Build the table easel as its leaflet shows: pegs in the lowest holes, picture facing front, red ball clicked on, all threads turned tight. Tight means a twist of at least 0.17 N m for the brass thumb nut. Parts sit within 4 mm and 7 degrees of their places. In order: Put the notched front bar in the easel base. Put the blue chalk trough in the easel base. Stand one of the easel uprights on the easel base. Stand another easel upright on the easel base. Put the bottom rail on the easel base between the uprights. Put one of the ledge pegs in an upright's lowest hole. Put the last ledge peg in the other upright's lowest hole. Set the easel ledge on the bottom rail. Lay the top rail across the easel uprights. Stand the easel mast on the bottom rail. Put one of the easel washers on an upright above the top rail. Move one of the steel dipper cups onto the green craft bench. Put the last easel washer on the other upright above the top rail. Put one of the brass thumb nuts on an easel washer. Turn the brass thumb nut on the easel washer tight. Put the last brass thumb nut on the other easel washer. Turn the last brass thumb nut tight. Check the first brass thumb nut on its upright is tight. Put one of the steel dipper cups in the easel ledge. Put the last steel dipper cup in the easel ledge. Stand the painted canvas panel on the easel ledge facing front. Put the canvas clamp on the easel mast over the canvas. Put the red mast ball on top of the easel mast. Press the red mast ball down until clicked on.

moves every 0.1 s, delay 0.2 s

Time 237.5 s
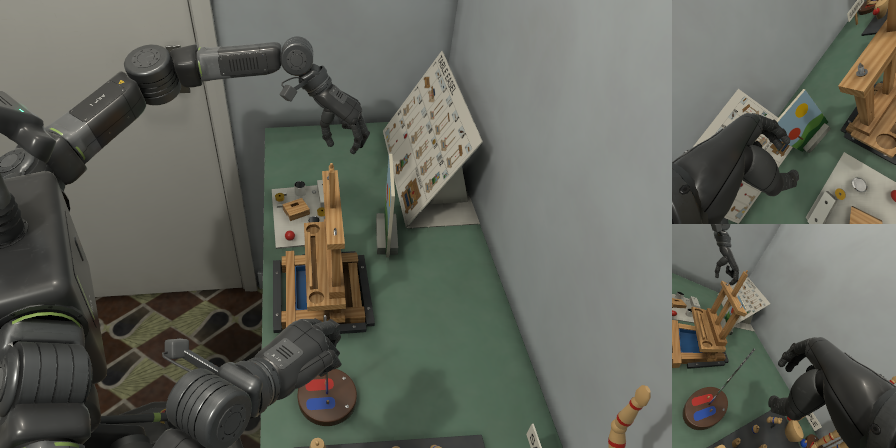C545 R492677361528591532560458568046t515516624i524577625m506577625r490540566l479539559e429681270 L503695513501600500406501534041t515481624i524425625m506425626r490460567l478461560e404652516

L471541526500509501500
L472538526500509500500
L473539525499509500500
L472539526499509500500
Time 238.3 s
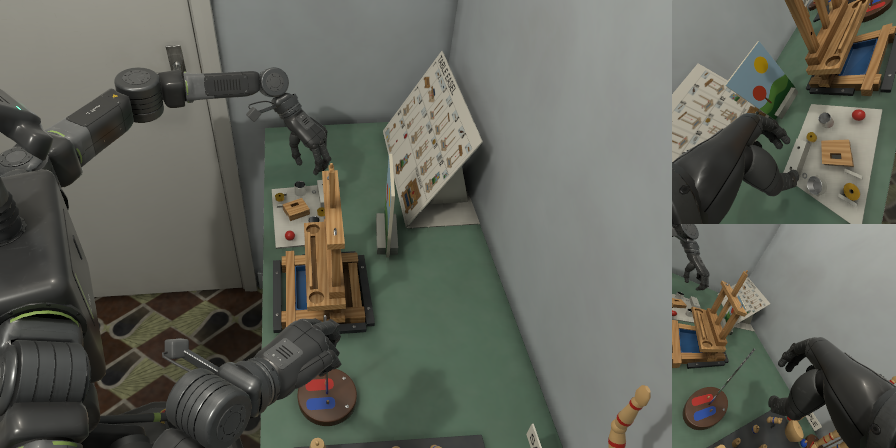C545 R492677361528591532560458568046t515516624i524577625m506577625r490540566l479539559e428680270 L481726532501600500417501556041t515481624i524425625m506425626r490460567l478461560e391669524

L494527505500502500500
L499516500
hold
hold
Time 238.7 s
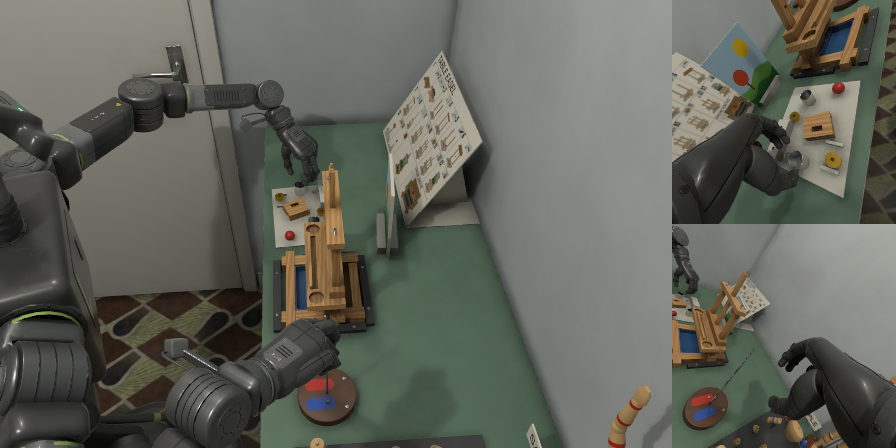C545 R492677361528591532560458568046t515516624i524577625m506577625r490540566l479539559e429681270 L476739538500600499421500561041t515481624i524425625m506425626r490460567l478461560e391676524

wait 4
L500499500
hold
hold
hold
L500506499
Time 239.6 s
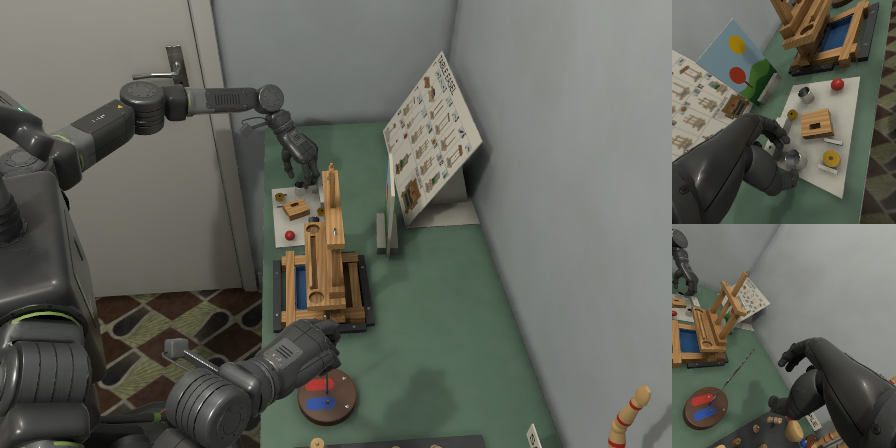C545 R492677361528591532560458568046t515516624i524577625m506577625r490540566l479539559e429681270 L476741538500600500421500561041t515481624i524425625m506425626r490460567l478461560e391677524

L500512499501500501500
L500515499
L500511500
L500506500
hold
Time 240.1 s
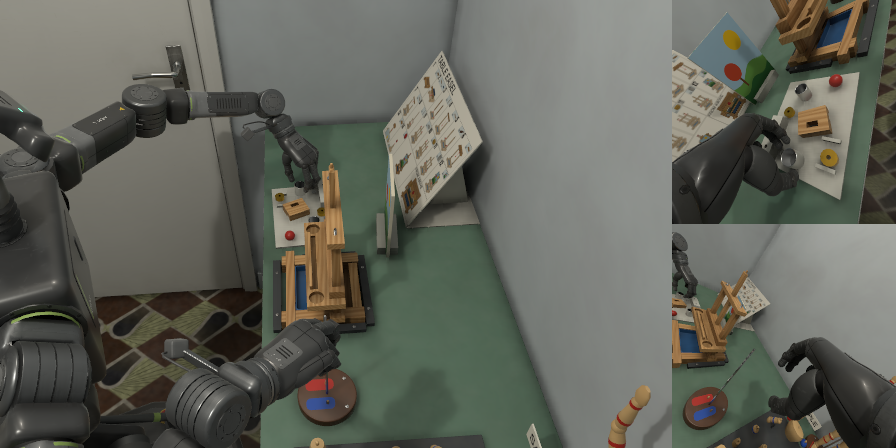C545 R492677361528591532560458568046t515516624i524577625m506577625r490540566l479539559e429681270 L476745537499600500421499561041t515481624i524425625m506425626r490460567l478461560e392679523

hold
L499499500t500498500i500502500m500503499
Lt500496500i500504500m500506499
Li500504500m500505500
Lt500496500i500504500m500504500
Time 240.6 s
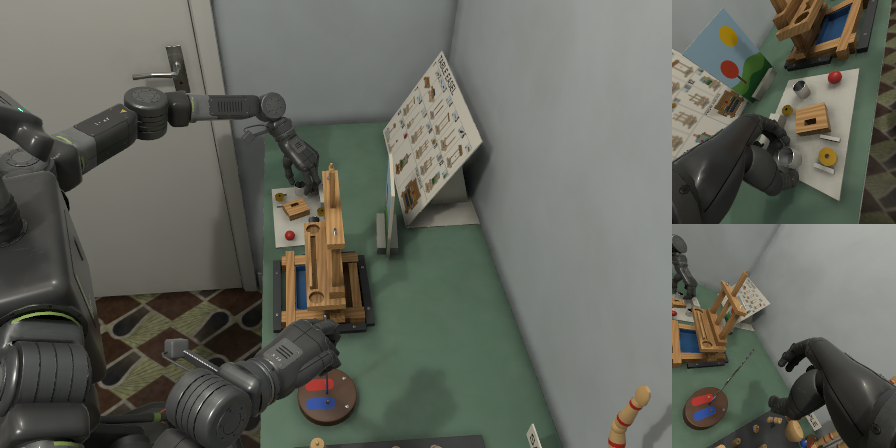C545 R492677361528591532560458568046t515516624i524577625m506577625r490540566l479539559e429681270 L476747537499600500421499561040t515481624i524426625m506425625r490460567l478461560e392680523

Li500504500m500504500
Lt500497500i500504500m500505500
Lt500497500i500504500m500504500
Lt500497500i500504500m500505500
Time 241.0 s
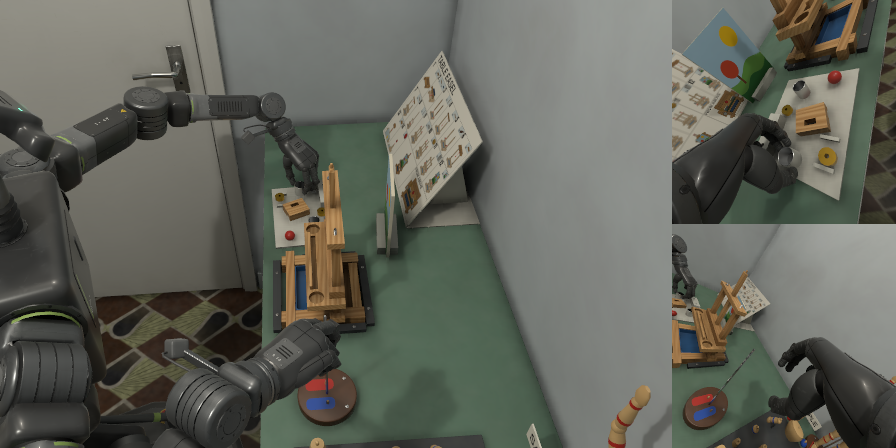C545 R492677361528591532560458568046t515516624i524577625m506577625r490540566l479539559e429681270 L476747537499600500421499561030t515476624i524431625m506432625r490460567l478461560e392680523

Lt500501500i500504500m501500500
Lt500497499i500501499m500501499r500500499
Lt501489498i499503499m500504498r500500497l501500498
Lt501484496i499505498m499506497
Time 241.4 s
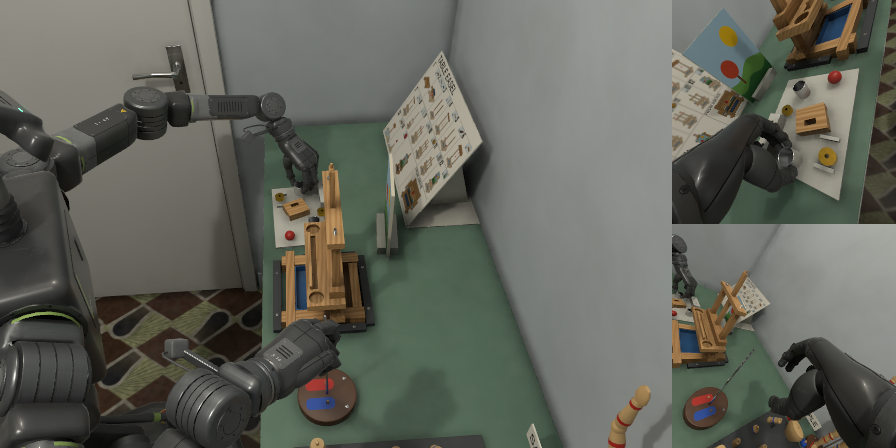C545 R492677361528591532560458568046t515516624i524577625m506577625r490540566l479539559e429681270 L476747537499600500421499561026t515476624i524435625m506436626r490460567l478461560e392680523

Lt501486497m500506498r500500497l501500497
L500494500t501487497i499508498m500507498r500500497
L500489500t501487497r500500497l501500497
L500481500r500500497
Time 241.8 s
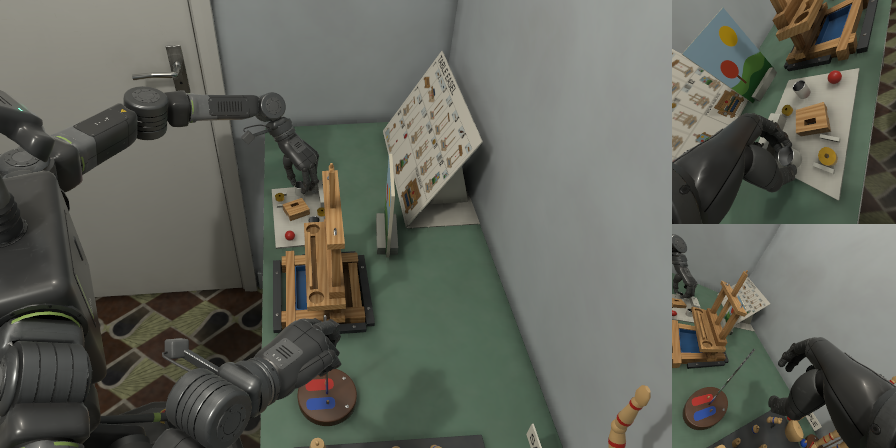C545 R492677361528591532560458568046t515516624i524577625m506577625r490540566l479539559e429681270 L476747537499600501421499561023t515473624i524434625m506436625r490460563l479461558e392680523

L499476500t501486496r500500497l500500498
L499473500t501485496r500499497l500500498e496484504
L499475500i499508498m500507497l500499498
L499483500r500499498l500499498
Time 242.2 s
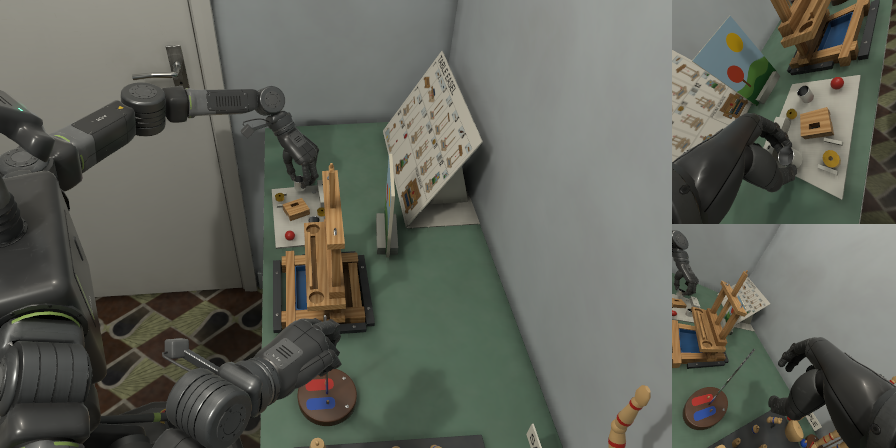C545 R492677361528591532560458568046t515516624i524577625m506577625r490540566l479539559e429681270 L476741537499600501421499561023t515473624i524435625m506436625r490460560l479461555e391677524

hold
hold
Lt501484496r499499499l500499499
hold
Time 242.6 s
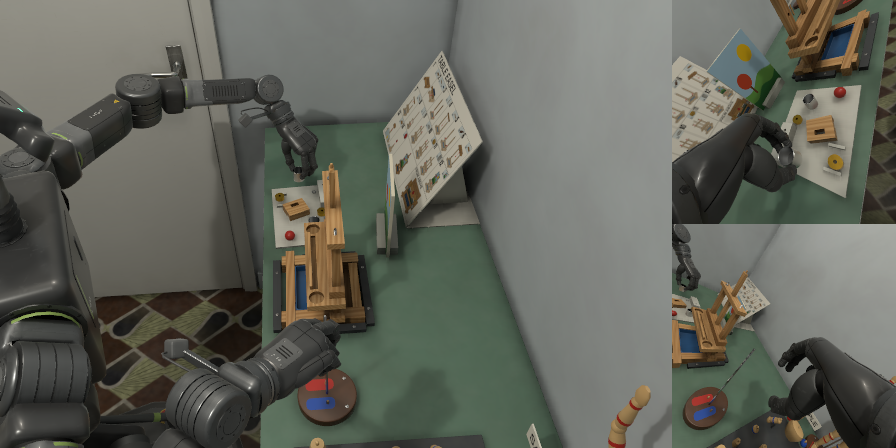C545 R492677361528591532560458568046t515516624i524577625m506577625r490540566l479539559e429681270 L476734537499600501421499561022t515473624i524435625m507437625r490459557l479460552e390673525

L498500506500497500500
L495501516499492500500r500498499
L492502526499486500500
L491502531500483500500
L490502534500482500500
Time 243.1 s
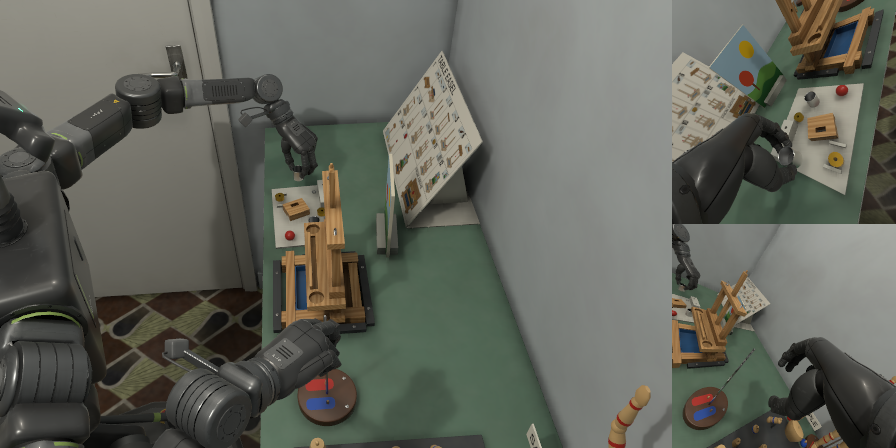C545 R492677361528591532560458568046t515516624i524577625m506577625r490540566l479539559e429681270 L475735540499600500418499557022t515473624i524435625m507437625r490458556l478459551e389673525

L490502534500482500500
L490503533500482500500
L490502531500483500500e495498502
L492501524500487500500
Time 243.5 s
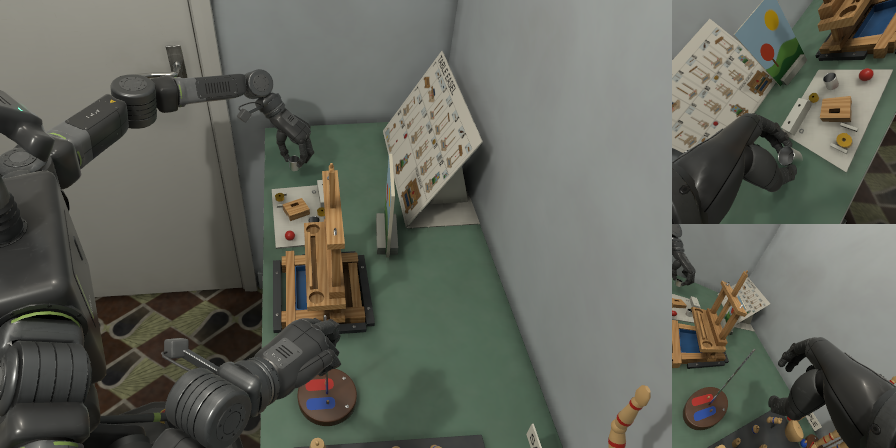C545 R492677361528591532560458568046t515516624i524577625m506577625r490540566l479539559e429681270 L472736552499600499407499537022t515473624i524435625m507437625r490457556l478459551e386674526

L496499512
hold
hold
hold
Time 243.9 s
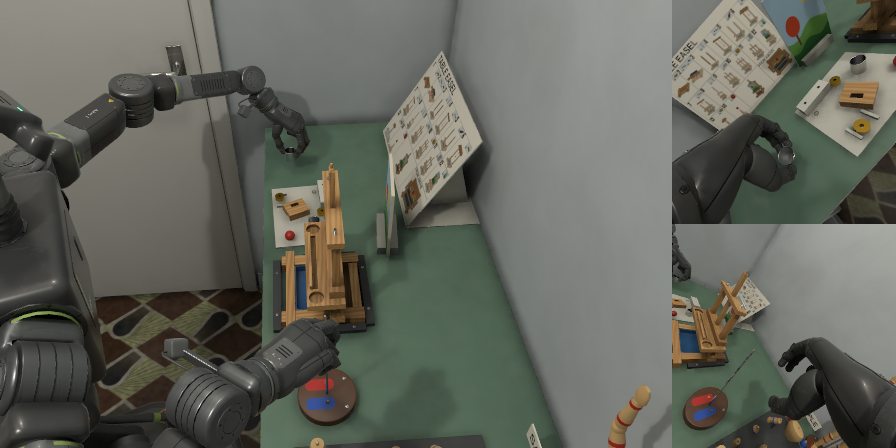C545 R492677361528591532560458568046t515516624i524577625m506577625r490540566l479539559e429681270 L469737562499600499402500520022t515473624i524435625m507437625r490457556l478459551e385674526

hold
L500507500
L500515500499500500500
L499520499
L499519499499499500500
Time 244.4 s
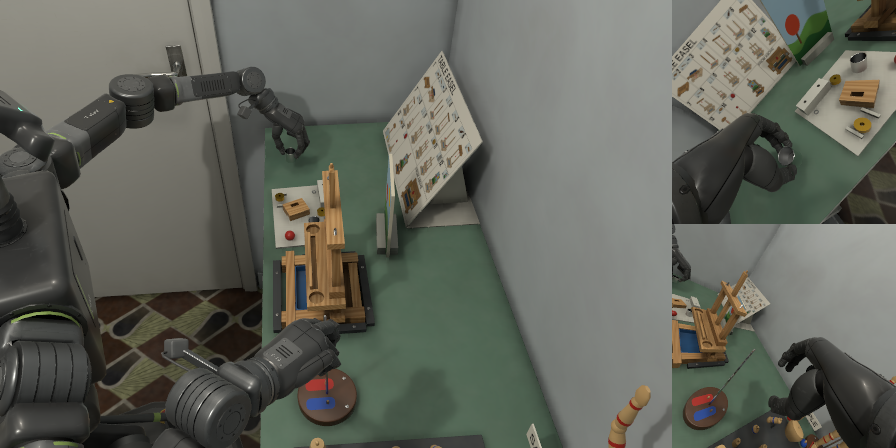C545 R492677361528591532560458568046t515516624i524577625m506577625r490540566l479539559e429681270 L469738562499600499402499520022t515473624i524435625m507437625r490457556l478459551e385674526

L499515500499499500500
L500512500
L500509500
L500507499
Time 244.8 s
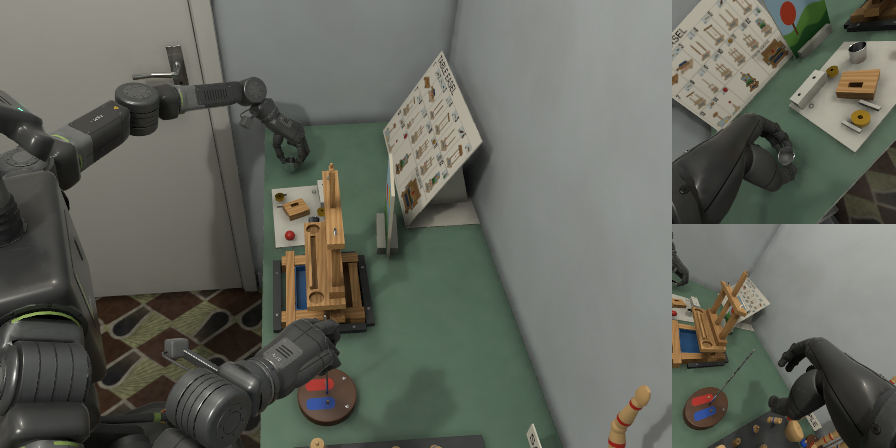C545 R492677361528591532560458568046t515516624i524577625m506577625r490540566l479539559e429681270 L469745562499600497402500519022t515473624i524435625m507437625r490457556l478459551e387678525

L500503500
hold
hold
L499499499
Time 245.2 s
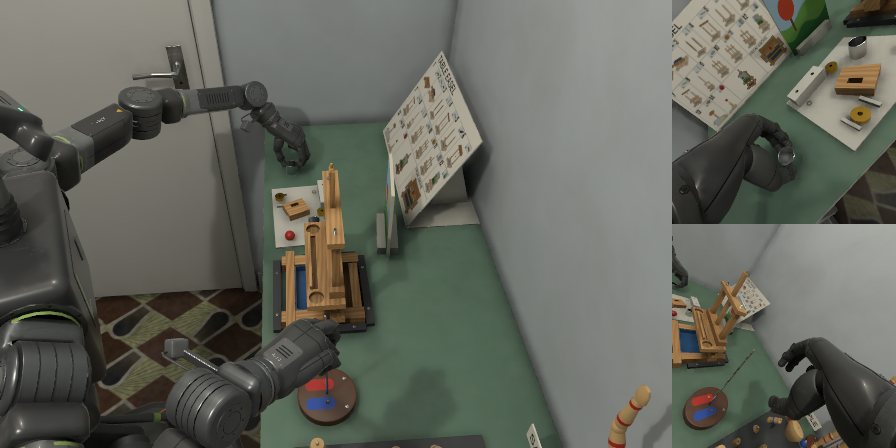C545 R492677361528591532560458568046t515516624i524577625m506577625r490540566l479539559e429681270 L469748562499600497402500519022t515473624i524435625m507437625r490457556l478459551e388680524

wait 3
Lt501492498i499505499m500503499
Lt501500500i500501500m500501500
Lt500501500i500499500m500499500
L500499500t500501500i500498500m500498500
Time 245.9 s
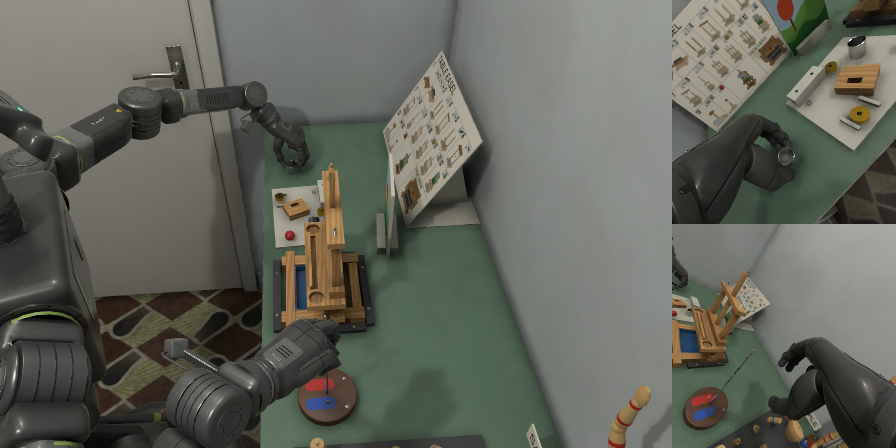C545 R492677361528591532560458568046t515516624i524577625m506577625r490540566l479539559e429681270 L469748562499600497402500519023t515473624i524434625m507436625r490457556l478459551e388680524

Lt500501500i500498500m500498500
Lt500502500i500497500m500497500
Lt500507500i500493500m500491500r500502504l500500502
Lt500506500l500501503
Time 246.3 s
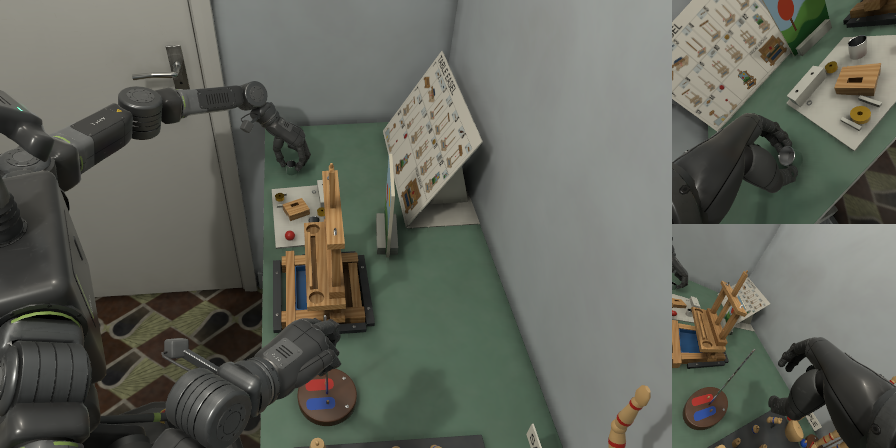C545 R492677361528591532560458568046t515516624i524577625m506577625r490540566l479539559e429681270 L469748562499600497402500519028t516476624i524432625m507434625r490457556l478459551e388680524

Lr500502507l501502506
hold
Lr500500504l500500503
Li499499500r500500502l500500502
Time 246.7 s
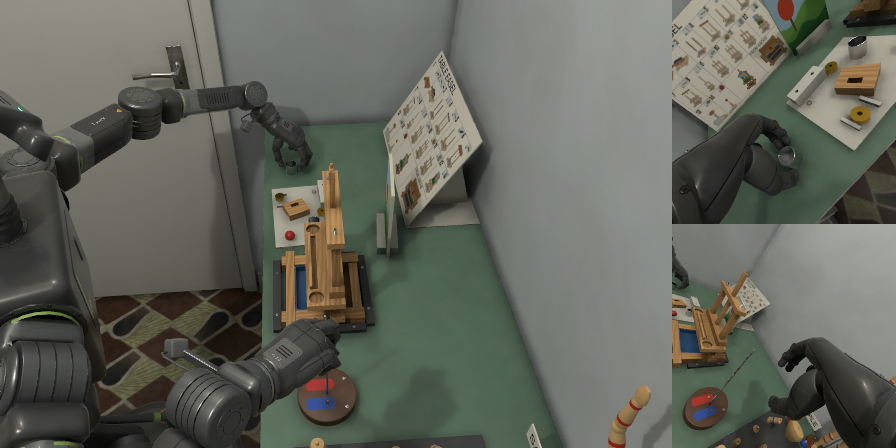C545 R492677361528591532560458568046t515516624i524577625m506577625r490540566l479539559e429681270 L469748562499600497402500519041t515481624i524426626m507425625r490459562l479460556e388681524

Lr500500502
hold
L500493500l501500501
L500481500
L499470500
L499466500
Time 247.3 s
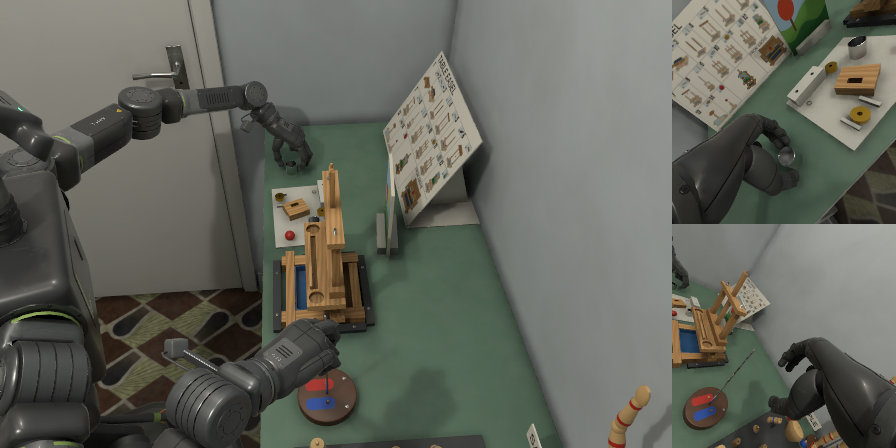C545 R492677361528591532560458568046t515516624i524577625m506577625r490540566l479539559e429681270 L469748562499600497402500519042t515482624i523425625m507425625r490459565l479461559e388680524

L499473500e495484504
hold
hold
hold
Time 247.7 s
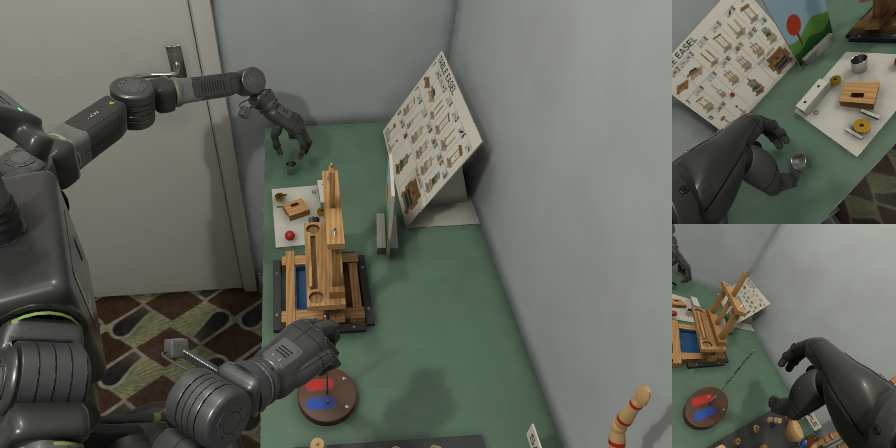C545 R492677361528591532560458568046t515516624i524577625m506577625r490540566l479539559e429681270 L469737562499600497402500519042t515482624i523425625m507425625r490459566l479461559e385674526

L500499499
hold
hold
hold
Lt500503501i500496501m499504498
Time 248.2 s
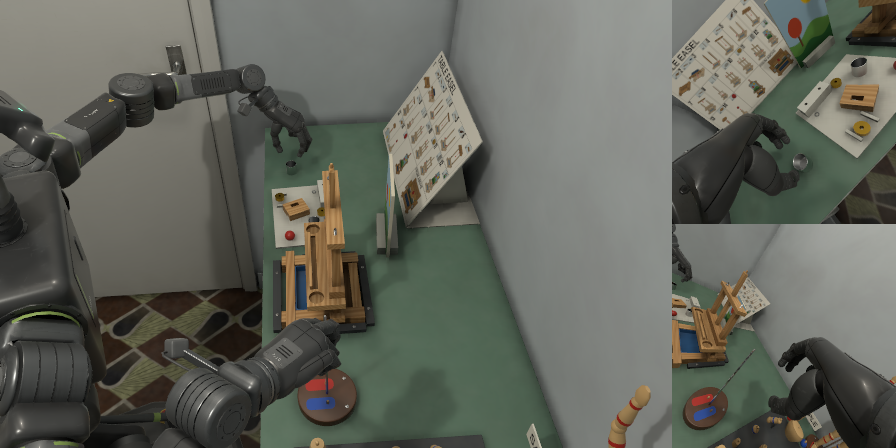C545 R492677361528591532560458568046t515516624i524577625m506577625r490540566l479539559e429681270 L469736562499600497402500519042t515482624i523425625m507425625r490459566l479461559e385673526

Lt499512502i497486502m498517488
Lt499522500i495477500m499529468
Lt500525498i493478498m500524459
Lt501518497i495485496m501512466
Lm501502486
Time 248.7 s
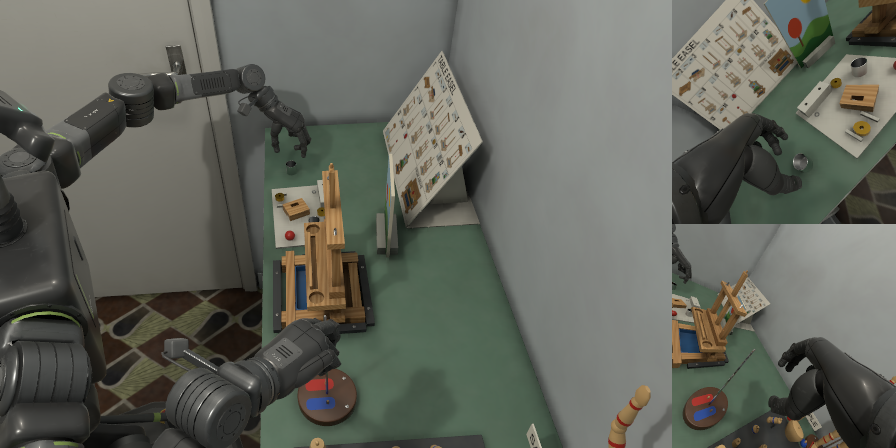C545 R492677361528591532560458568046t515516624i524577625m506577625r490540566l479539559e429681270 L469736562499600497402500519052t515494626i521410627m505445610r490459566l479461559e385673526

Lt500503499m501501494
Lm500500496
Lm500500497
L501500499500496500500t500497501i499498500
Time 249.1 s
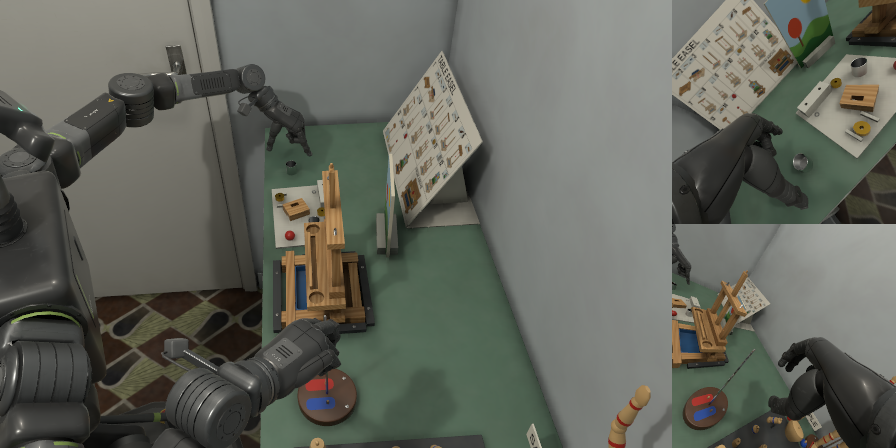C545 R492677361528591532560458568046t515516624i524577625m506577625r490540566l479539559e429681270 L469736562499600497402500519069t515512623i516399625m506457578r490459566l479461559e385673526

L503501495500489501500
L505503492501483501500t500494502i500502501
L506503490501480500500t500496501
L506503490501480499500t500494501i500506501
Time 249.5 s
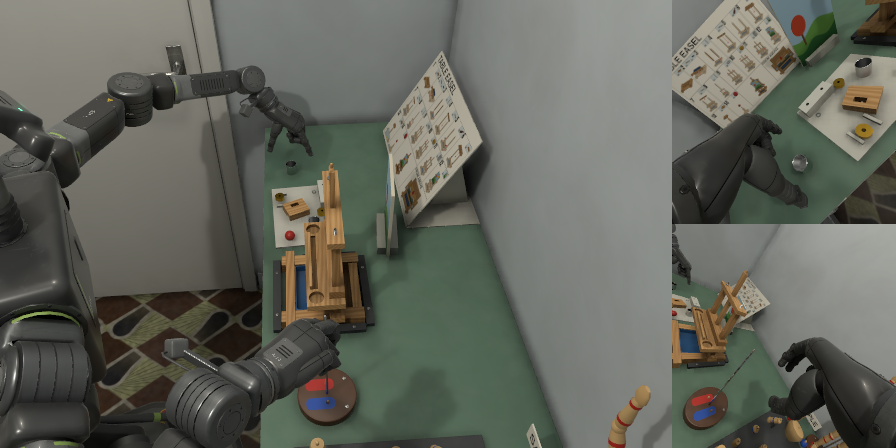C545 R492677361528591532560458568046t515516624i524577625m506577625r490540566l479539559e429681270 L469736561499600497401499514068t515510624i515398625m506457575r490459566l479461559e384673527

L506503490500479499500t500496500
L506503490500479500500t500497500i500504500e501484501
L507503491500480500500t500498499i500503499
L507503490500480500500t500497500i500503500
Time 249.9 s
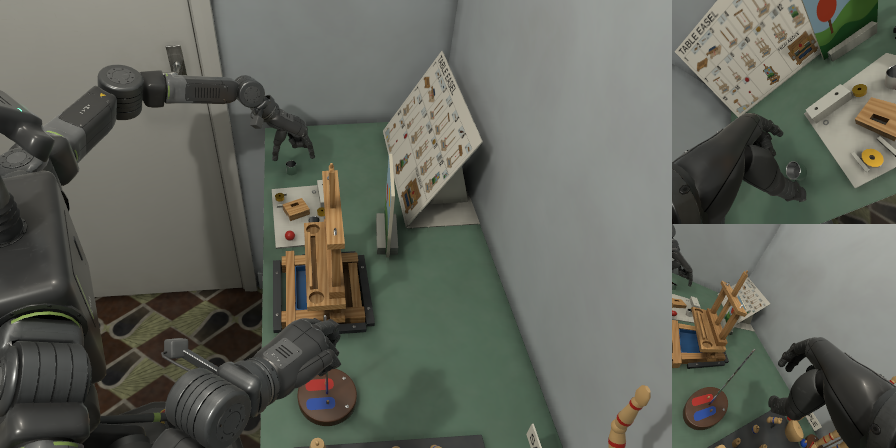C545 R492677361528591532560458568046t515516624i524577625m506577625r490540566l479539559e429681270 L472738557499600498401499486058t515503625i515404626m506457575r490459566l479461559e379669528

L506503490500479500500t500496500i500504500
L506503490500479500500t500496500i500505497e510491497
L506503491500479500500t500496499e509498497
L507504490500479500500t500495495i500505492e511500496
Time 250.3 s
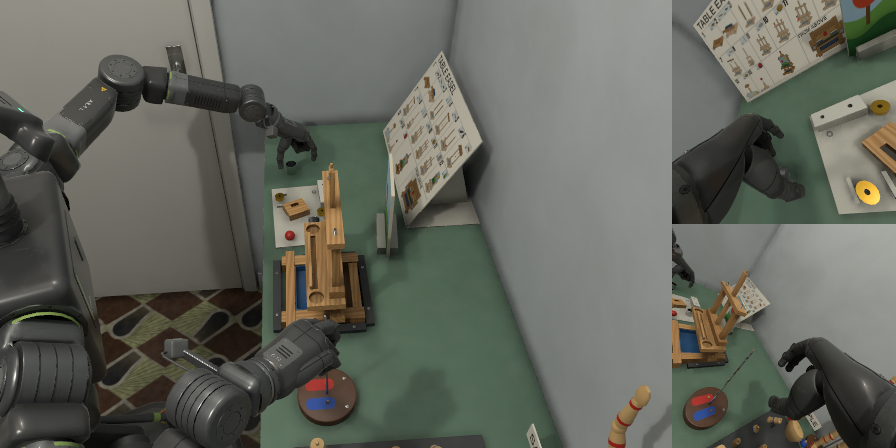C545 R492677361528591532560458568046t515516624i524577625m506577625r490540566l479539559e429681270 L474739553499600498408499460053t515500625i515408626m506457575r490459566l479461559e381663528

L507503490501479500500t500495493i500504492e515499495
L507504491501479500500t500492487i500504492e516499494
L506504491501479500500t499496492i500504492
L506503491500479500500t500495492i501505493
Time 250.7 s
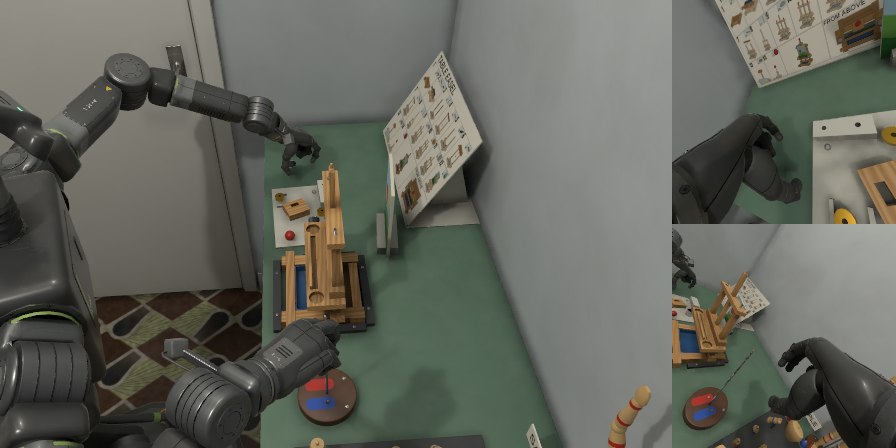C545 R492677361528591532560458568046t515516624i524577625m506577625r490540566l479539559e429681270 L477741550500600498423499437042t516493620i515416617m506457575r490459566l479461559e385662526

L506502491500479500500t501495494i501505495
L507503490500479500500t501495495i501505498
L506504490500479500500t500496497i500504499
L506504491500480500500t500495499i500505500
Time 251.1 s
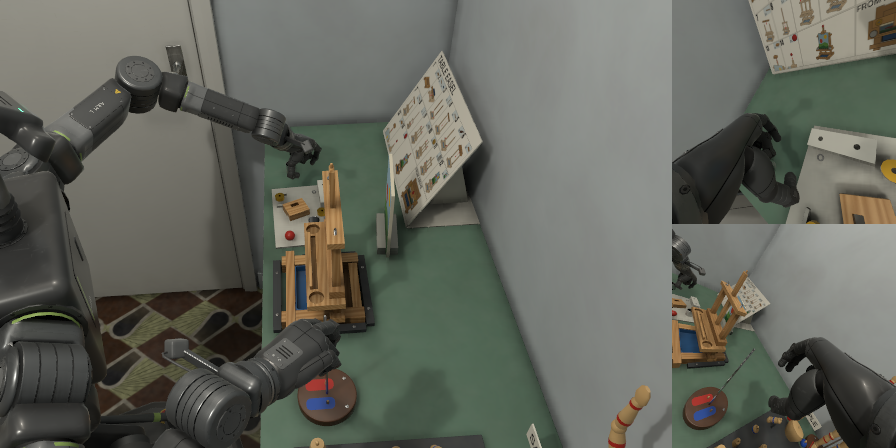C545 R492677361528591532560458568046t515516624i524577625m506577625r490540566l479539559e429681270 L479743546500600499443499418031t516485609i516422608m506457575r490459566l479461559e392662524

L506504491501480500500t500495500i500505500e525502486
L506503491501479501500i501505500
L506503490500479501500t501498500i501505500
L506506491500481500500t501499500i501505500
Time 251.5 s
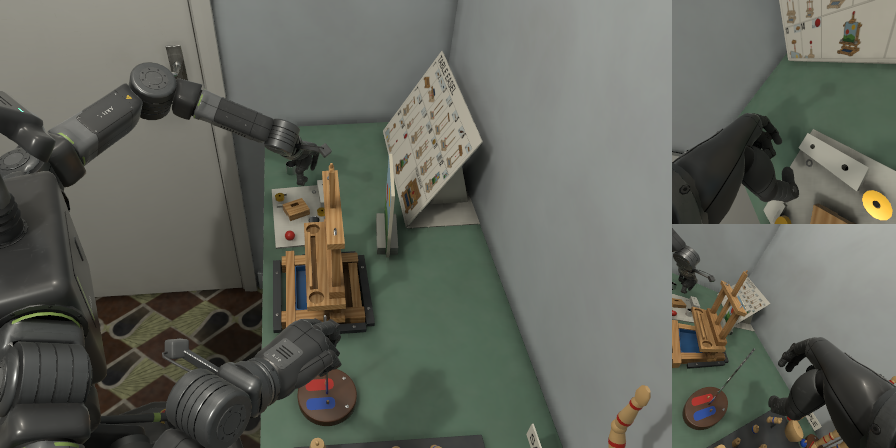C545 R492677361528591532560458568046t515516624i524577625m506577625r490540566l479539559e429681270 L482744543501600499468500405022t516479606i517428608m506457575r490459566l479461559e401664519

L505510492500483500500t500498500i500503500
L503510494500488500500t500496500
Lt501496500
L499501500500498500500t500500499i500501500
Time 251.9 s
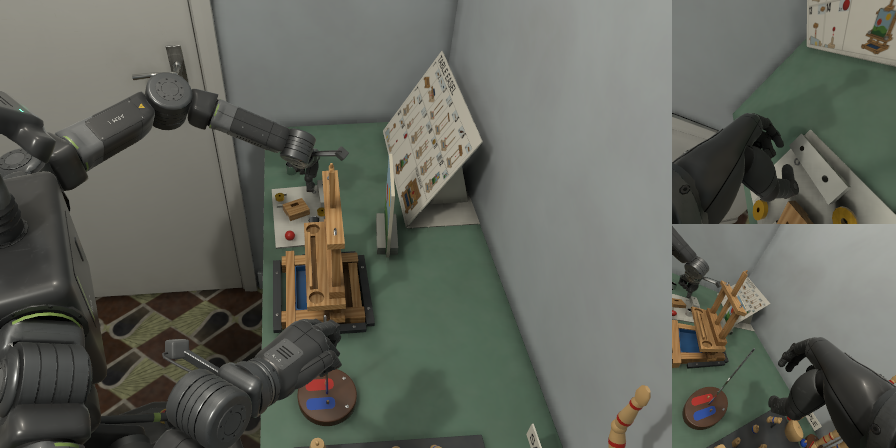C545 R492677361528591532560458568046t515516624i524577625m506577625r490540566l479539559e429681270 L485747539500600500494500400016t517477607i518434608m506457575r490459566l479461559e410667513

Lt500498499i501505499m500500498r500500499l500500499
Lt500501500i500501500m500500499r500500501l500501500
L499500500t500496500i500503499m500500499r500500499l500500499
L499507500t500499501i499498501m500500501r500500501l500500501
